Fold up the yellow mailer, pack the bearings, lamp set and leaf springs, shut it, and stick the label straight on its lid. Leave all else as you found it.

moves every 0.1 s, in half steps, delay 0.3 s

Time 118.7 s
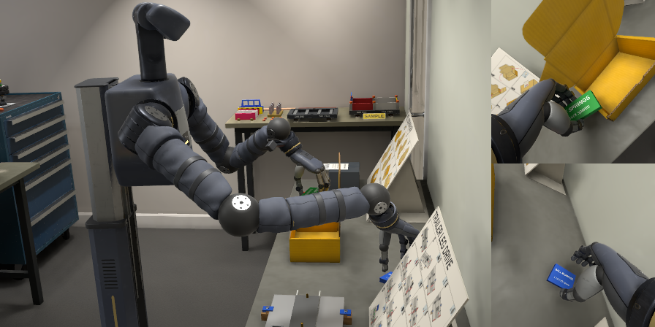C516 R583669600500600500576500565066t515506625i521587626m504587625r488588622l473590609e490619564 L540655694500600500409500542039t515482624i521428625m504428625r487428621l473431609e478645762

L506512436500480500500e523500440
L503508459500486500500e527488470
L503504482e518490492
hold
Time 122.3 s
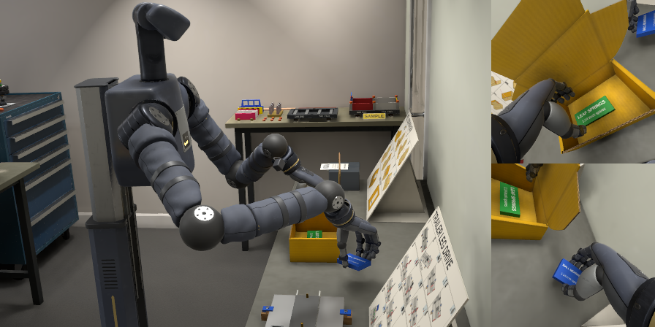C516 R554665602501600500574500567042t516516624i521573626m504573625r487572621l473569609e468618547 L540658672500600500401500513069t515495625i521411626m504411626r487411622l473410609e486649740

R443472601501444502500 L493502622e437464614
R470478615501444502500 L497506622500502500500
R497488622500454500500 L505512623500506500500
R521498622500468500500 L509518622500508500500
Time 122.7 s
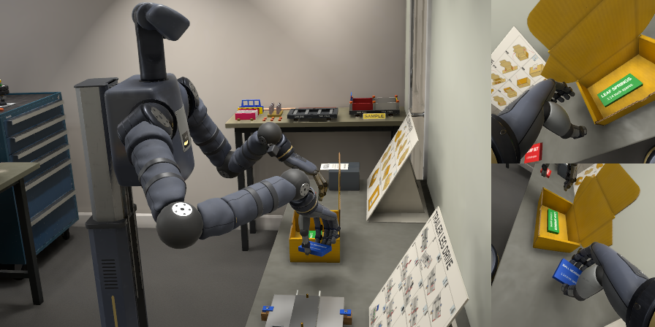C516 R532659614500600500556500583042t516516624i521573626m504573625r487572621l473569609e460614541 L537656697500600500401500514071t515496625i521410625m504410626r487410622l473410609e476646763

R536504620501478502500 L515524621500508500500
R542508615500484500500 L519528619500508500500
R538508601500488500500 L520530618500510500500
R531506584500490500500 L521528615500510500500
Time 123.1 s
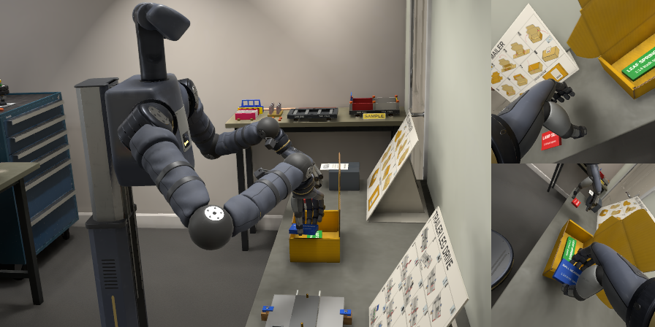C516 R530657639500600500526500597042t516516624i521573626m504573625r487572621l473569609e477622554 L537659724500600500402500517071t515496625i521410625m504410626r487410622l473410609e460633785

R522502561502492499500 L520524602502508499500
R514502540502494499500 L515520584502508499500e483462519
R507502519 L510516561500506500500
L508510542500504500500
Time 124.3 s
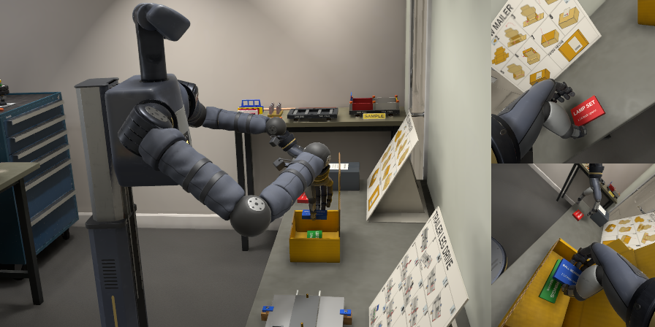C516 R540658666500600500513500599042t515516624i521573625m504573625r487573622l473569609e495626579 L543669764500600500404500529071t515496625i521410625m504410626r487410622l473410609e447610801

R500568500 L504550502t500492500i500504500m500502500r500506500l500504501
R498564501 L501534502t500496500i500505500m500505500r500505500l500505500
R500548500499502498500 Lt500496500r500505500
R500526500 Lt500496500i500505500m500505500r500505500l500503499
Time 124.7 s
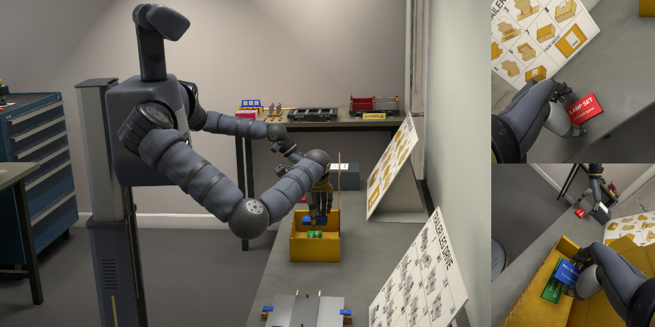C516 R540665667499600500513500599042t515516624i521573625m504573625r487573622l473569609e494628579 L544676765500600500404500529066t515494625i521413625m504412626r487413622l472411609e447614800

Rt500512499i500494499m500497499 Li500505500m500505500r500505500l500504500
Rt500504500i500498500m500499500r500499500 Lt500496500i500505500m500505500r500505500l500505500
Rt500499500i500501500m500501500r500501500l500501500 L500502500t500496500i500505500m500505500r500505500l500506500
Rt500498500i500503500m500503500r500503500l500503500 Li500505500m500505500r500505500l500505500
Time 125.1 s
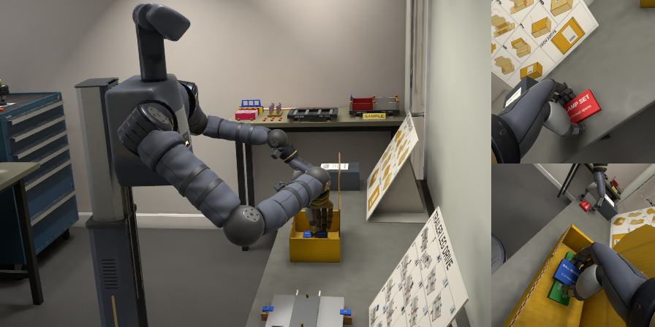C516 R540676667500600500514500599042t515516624i521573625m504573625r487573622l473569609e491632580 L544680765500600500404500529056t515489625i521418625m504417626r487419622l473417609e447617799

Rt500497500i500504500m500504500r500504500l500504500 Lt500501500i501500500m500505500r501500500l500505500
Rt500496500i500505500m500505500r500505500l500505500 Li500499500m500505500r500499500l500505500
Rt500493500i500511500m500511500r500512500l500514500 Lt500497500i500502500m500501500r500501500l500502500
Rt500495500m500509500r500510500 Lt500491499i500505499r500501500
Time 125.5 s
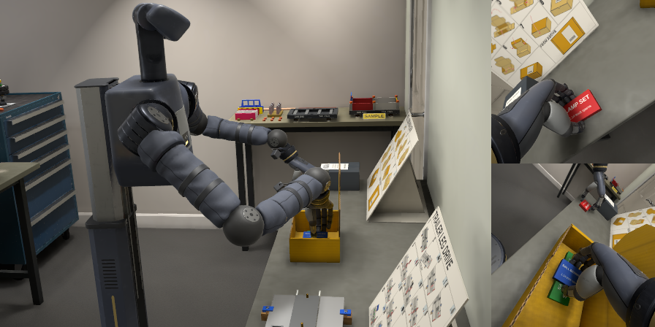C516 R540676667500600500514500599046t515513625i521574626m504574625r487574622l473570609e491632580 L544680765500600500404500529049t515486625i521423626m504422626r487424622l473423609e447617798

Rt500498500m500507500l500509500 Lt500485498i500507499m500502499r500502500
Ri500502500 Lt500485498i500507499m500503499r500502499
Rl500502500 L500500500i500508499m500505499l500501500
Rl500502500 L500488500
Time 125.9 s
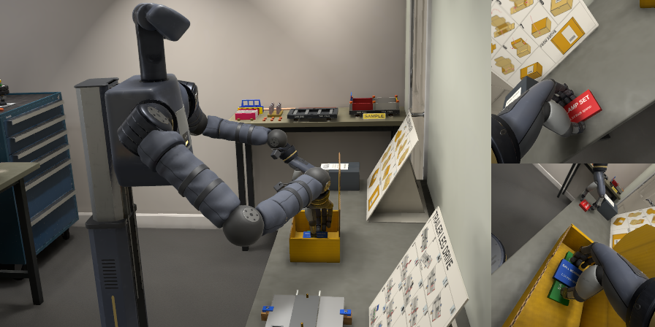C516 R540676667500600500514500599061t515508625i521584626m504584625r487584622l473583609e491632580 L544680765500600500404500529048t516487625i521423626m504424626r487424622l473427609e447617798

R500496500 L498474497r500502500
R500480500 L497452479t500486498
R499458498 L494438455
R498426497 L491442422
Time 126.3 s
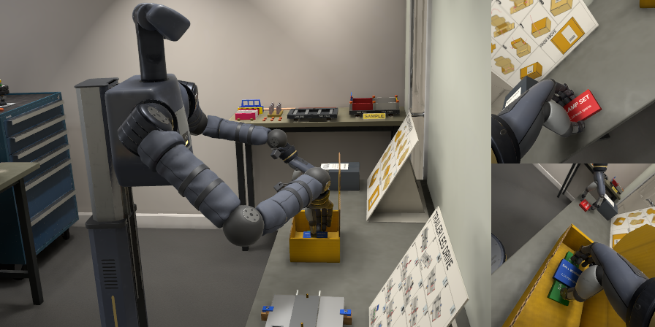C516 R540676667500600500514500599063t515508625i521586626m504586625r487586622l473587609e491632580 L544679765500600500404500529046t516485624i521424625m504424625r487424621l473427609e447616799

R493404488503508501500t500504500i500496500m500496500r500496500l500496500e515462475 L487456394
R475408454507532505500t500511500i500489500m500488500r500488500l500489500 L485462384
R456422417514556508500t500511500i500489500m500488500l500489500 L486462381500498500500
R445436395518568510500t500511500i500488500m500488500r500488500l499490500 L485462379
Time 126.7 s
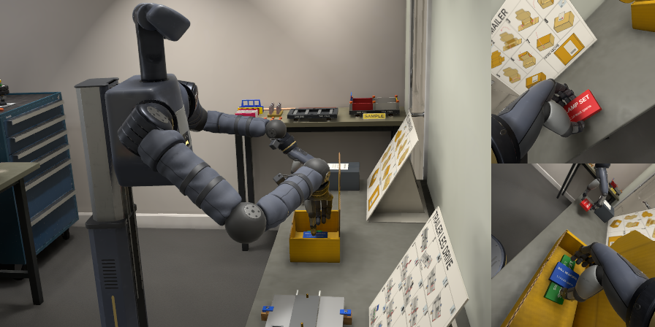C516 R539667667500600500514500599064t515508625i521586626m504586625r487586622l473588609e493629579 L543668756500600500404500529046t515485624i521424625m504424625r487424622l473428609e449614800

R451444389519572512500t500509500i500494500m500494500r500494500l499497500 L485462379
R469452384517574513500t500503500i500494500m500494500r500495500l500496500 L487468383
R488456382517574513500t500504500l500496500 L491476382498498501500
R504460377516574511500t500502499i500497499 L495484380498494501500
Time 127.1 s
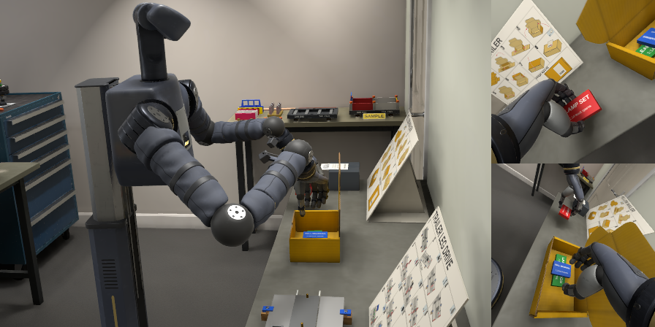C516 R532649652497600509547493588041t515519625i521574626m504574626r487574622l473576610e482624561 L540660730500600500404500528046t515485624i521424625m504424625r487424622l473428609e458627791

R515464375516574511500t501508498i500495499m500497499 L497494376500492500500
R517470386515566510500t500501500i500499500m501500500 L503504375500490500500
R514474406514554508500i500501501m500501500 L506512380500488500500
R512480433510540506500 L508516395500488500500
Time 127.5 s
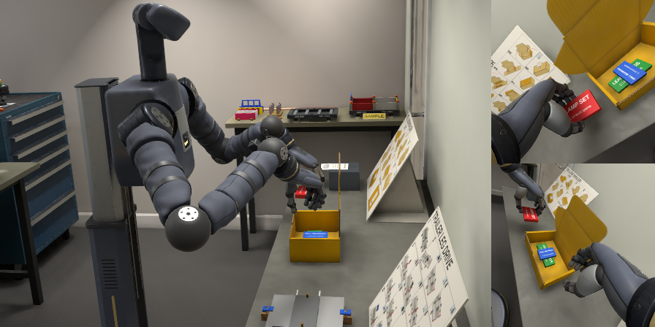C516 R529639627498597524587490549029t515524625i521569625m504568626r487569622l472571610e461616542 L538655705500600499403500526046t515485624i521424625m504424625r487424622l473428609e474640773

R509486455505526504500i500501500 L507516413500490500500
R503494477502514503500 L505512434500492500500
R500498493 L502506457
L502504480
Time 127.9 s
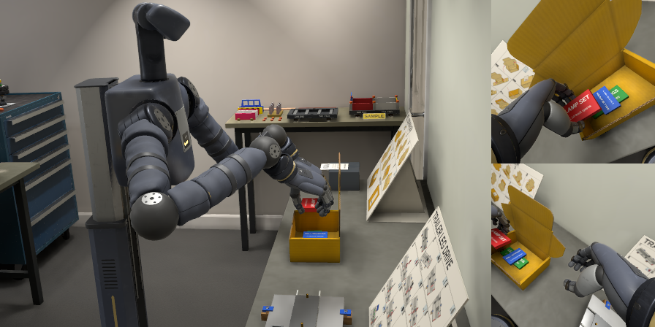C516 R532633607504594533599493509028t515525624i521568626m504568625r487569622l472571610e448605534 L540657679500600500402500518046t515485624i521424625m504424625r487424622l473428609e486647748

hold
L500500500
hold
R502500503 L500502500
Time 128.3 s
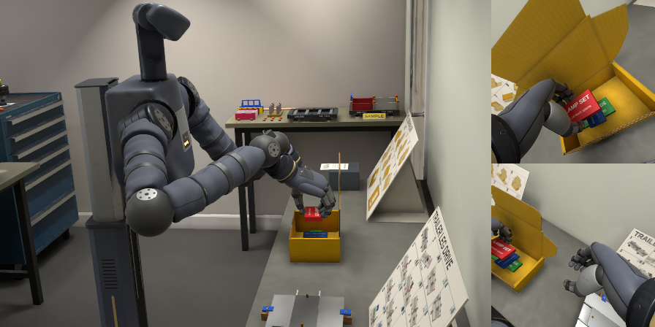C516 R533632604504594534600495503028t515525625i521568625m504569625r487569622l472571610e447603534 L541658669500600500401500514046t515485624i521424625m504424625r487424622l473428609e488648738

R514500512500502500500 L500512500500498500500
R530498527501506502500 L501526502
R552496546500512504500 L501546502
R570494561500516507500 L503558501
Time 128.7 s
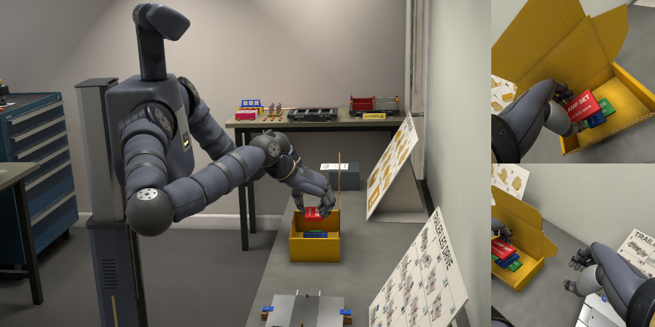C516 R533632604504594534600495503028t515525625i521568625m504569625r487569622l472571610e447604534 L541659669500600500401500514046t515485624i521424625m504424625r487424622l473428609e488649738

R570492563501516506500 L503554501
R558492556500514504500 L501538502
R541494538499510503500 L498518501
R526496524500506500500 L497506499t501489499i499506499m500503499
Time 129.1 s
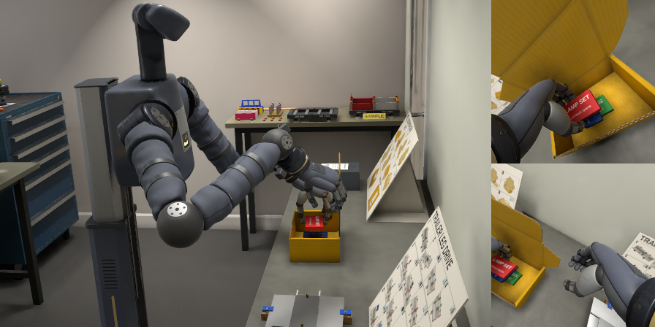C516 R543631613504594534600498495028t515525625i521568625m504569625r487569622l472571610e464615543 L541667669500600500401500513046t515485624i521424625m504424625r487424622l473428609e484651740

R513500511500504500500 Lt500496500i500502500m500501500r500501500
R505500504 Lt500501500i500499500m500499500r500499500l500499500
Lt500502500i500498500m500498500r500497500l500497500
Lt500503500i500496500m500496500r500496500l500496500
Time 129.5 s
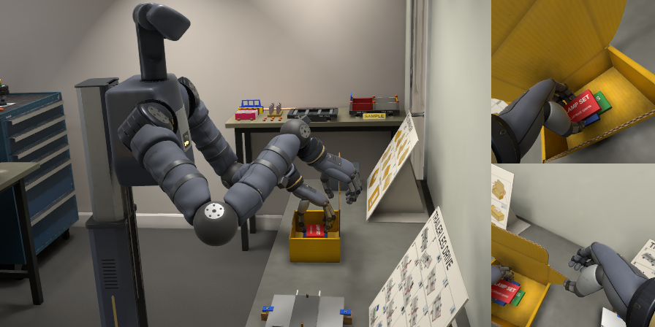C516 R553630622504594534599500487028t515525625i521568625m504569625r487569622l472571610e478619553 L541673669500600500401500513046t516485624i521424625m504424625r487424622l473428609e482652741

Lt500504500i500495500m500495500r500495500l500495500
Lt500509500i500488500m500489500r500489500l500484500
Lt499506500i500491500m500488500
Lm500489500
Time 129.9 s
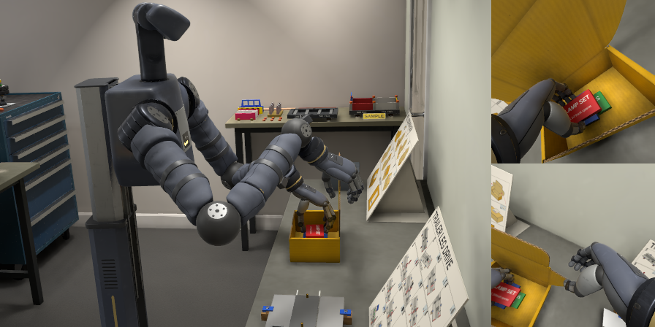C516 R553630623504594534599500486028t515525625i521568625m504569625r487569622l472571610e479619554 L541673669500600500401500513051t516488625i521422625m504422625r487422622l473425609e482652741

Li500499500m500497500
L500496500m500501500
L500484500
L500466500m500502500
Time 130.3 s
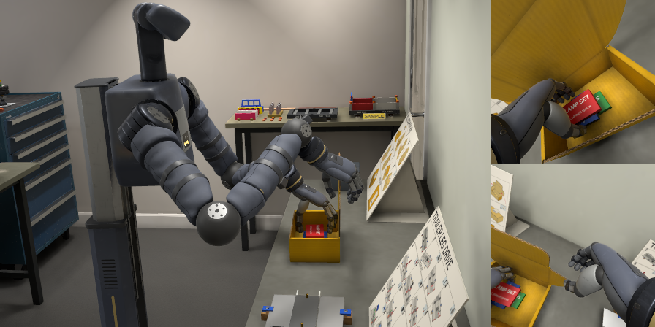C516 R553630623504594534599500486028t515525625i521568625m504569625r487569622l472571610e478619554 L541673669500600500401500513069t515495625i521411625m504410625r487412622l473411609e482652741

L501438502e528486493
L502416508t500497500i500504500m500504500r500504500l499502500e539478491
L507406531t500489500i500512500m500512500r500512500l499510500
L511406554m500512500r500512500
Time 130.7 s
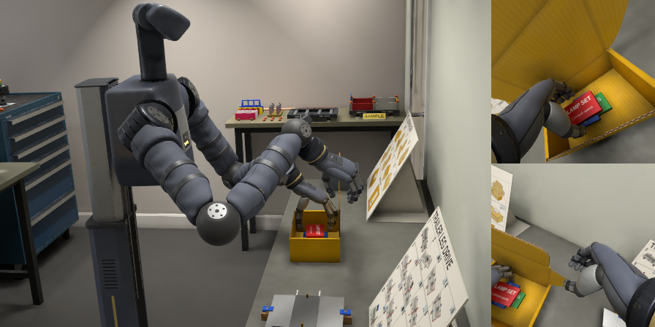C516 R553630623504594534599500486028t515525625i521568625m504569625r487569622l472571610e478619554 L541669669500600500401500513069t515495625i521411625m504411625r487411622l473411609e483651740

L515408570t500490500i500512500m500512500r500512500
L520412574498500501500t500490500i500511500m500511500r500510500l500507499
L536422574488500503500t500490500i500505500m500505500r500505500l500504500
L554434568477500504500t500499500i500502500r500504500l500505500
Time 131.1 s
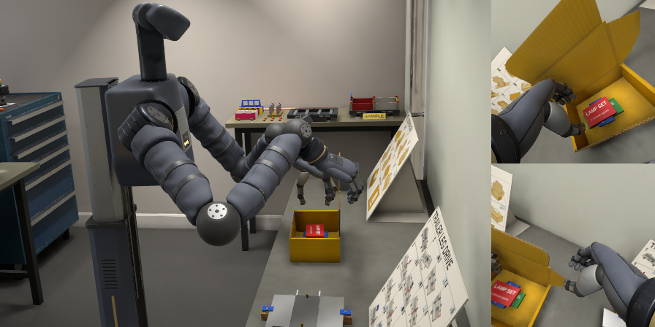C516 R553630623504594534599500486028t515525625i521568625m504569625r487569622l472571610e478619554 L542650675500600500401500513051t515487625i521421626m504421625r487421622l473420610e491646741

L570458552466500506500t500497499i500504499m500503499l500504500
L574482535462500506500t500497500i500503500m500503500l500503500
L562494522465500504500t501495499i500502500m500501500l500502500
L542496512476500503500t501491498i500503499m500501499
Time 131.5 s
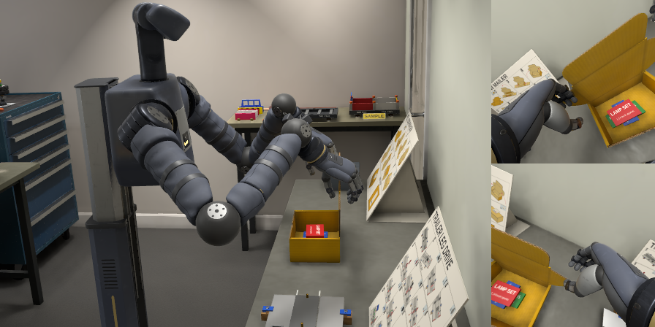C516 R553630623504594534599500486028t515525625i521568625m504569625r487569622l472571610e478619554 L550633690498600491401500513033t515477625i521429626m504429625r487429622l473426609e496640748

L519498505488498500500t500499500i500499500m500501500
L505498501497498499500t500502501i500499500m500501500
Lm500500501
hold
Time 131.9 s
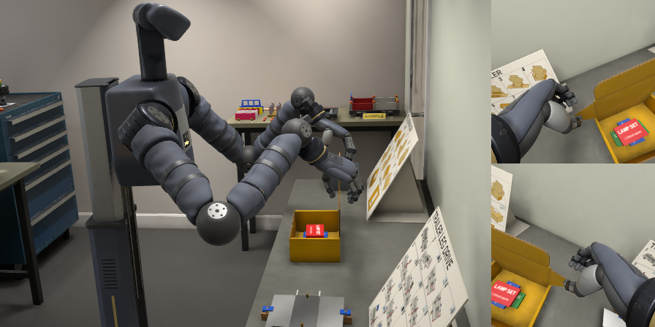C516 R553630623504594534599500486028t515525625i521568625m504569625r487569622l472571610e478619554 L562630695495594467401499514026t515473624i521433625m504431625r487431622l473429609e495640750

Rt500505500i500496500m500496500r500495500l500495500 L500502500t500496500i500503500m500504500r500504500l500504500
R499506503t500506500i500495500m500495500r500494500 L499508498t500494500i500504500m500505500r500505500l500505500
R500514504i500495500m500495500r500494500l500494500 L497514495i500504500m500505500r500505500l500505500
R500524507t500503499i500498499m500499499 L497524490500502500500t500496500i500504500m500504500r500504500l500504500
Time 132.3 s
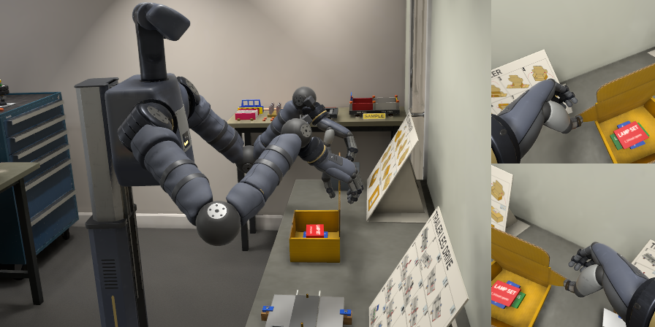C516 R553630623504594534599500486028t515525625i521568625m504569625r487569622l472571610e478619554 L563630695495594466401500513028t515475625i521432625m504432625r487431622l473429609e495640749

R500532512500498500500t501512496i500493498m500497498 L497532488t500497499i500501500m500501500r500503500
R501536513t500504499i500498500m500499500 L498536485t500490497i500505499m500503499
R502534511t501510498i500495499m500497500r500495500l500496500 L497534488t500496500i500504500m500505500r500505500l500505500
R500522507t499493502i500499501m500497501r500494500l500494500 L498520492r500505500l500505500
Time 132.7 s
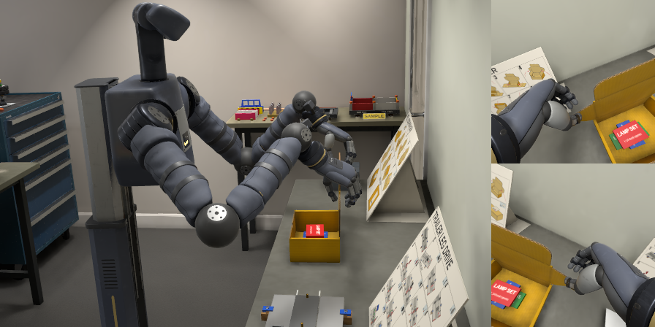C516 R553634624504594534599500487017t515531624i521563625m504564625r487563622l472564610e478620554 L563634694495594466401500514016t515469625i521437625m504438625r487437622l473435609e493642749

R499508503i500497501m500496501r500494500l500494500 Lt500501501i500503500m500504500r500505500l500505500
Rm500496501r500494499l500494500 L500500500t500497500i500504500m500505500r500506500l500505500
Rt500496501i500496500m500495500r500494500l500494500 Lt500496500i500504500m500505500r500505500l500505500
Ri500494500m500494500r500495500 Li500504500m500505500r500505500l500505500
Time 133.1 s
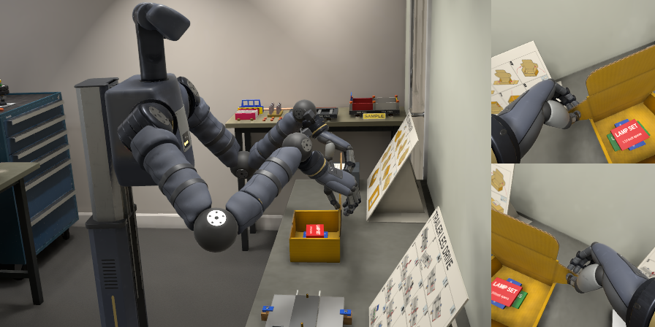C516 R553640626504594534599500487008t515536623i521558625m504560625r487558622l472560610e477624556 L562640692495594466401500514007t515464624i521441625m504443625r487442622l473440609e490644748

Ri500494500m500494500 Lt500501500i500504500m500501500l500504500
Rt500505499i500498499m500499499 Li500504500
Rt502520494i499491496m501496497 Lt500497499i500501500m500502499l500504500
Rt504533487i498485493m501493496r500496500l500497500 Lt501482494i499506497m500506498r501503499
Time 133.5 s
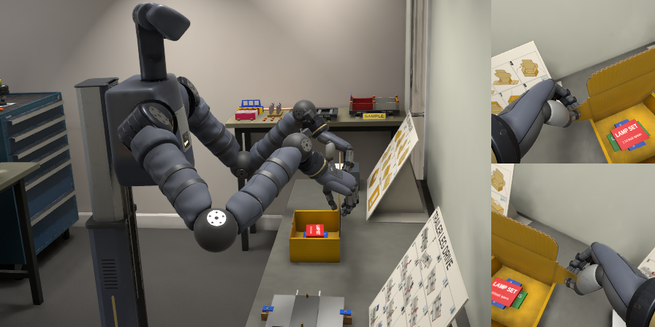C516 R553640626504594534599500487009t515530624i521554626m504554626r487552622l472553610e477624556 L562640692495594466401500514001t515462625i521445625m504447626r487447622l473446609e490645748

Rt505536482i498481490m501490495 Lt503469486i499513493m501509495r501505498
Rt504532483i499480489r502493497 Lt505462480i499518491m501511494r501506497
Rt504532483i501478489m500490495r502492496l500498499 Lt504465480i499519490
Lt504465481m500511494
